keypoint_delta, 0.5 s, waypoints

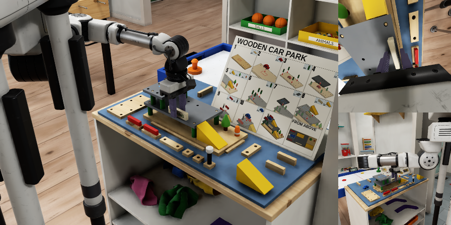R 1 661 1187, 0 100 0, -72 0 -69, 30. Base. Camera 757, -2 49 87, 100 4 0

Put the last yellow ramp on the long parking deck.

R504476495523500521476500477
